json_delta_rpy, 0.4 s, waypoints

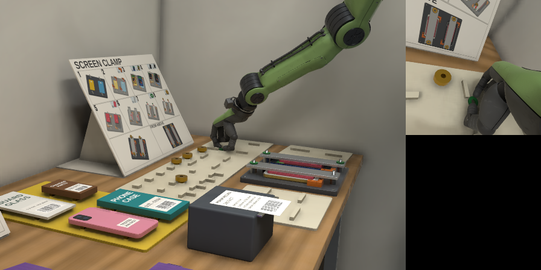R 338 -579 0, 0 0 -100, 36 -93 0, 5, tips 18 32 106, 18 61 107, 7 43 68, -10 40 60. Base. Camera 725 816 345, -22 -95 -20, -97 22 4

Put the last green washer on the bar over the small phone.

{"arm": {"position": {"x": -0.2, "y": 0.0, "z": 6.0}, "rotation": {"roll": -0.4, "pitch": 0.3, "yaw": 0.0}, "grip": 0.00, "thumb": {"thumb_x": 0.4, "thumb_y": 2.4, "thumb_z": -1.1}, "index": {"index_x": 0.5, "index_y": -3.3, "index_z": -1.7}, "middle": {"middle_x": 0.0, "middle_y": 0.0, "middle_z": -3.0}, "ring": {"ring_x": 0.0, "ring_y": 1.0, "ring_z": -2.0}}}
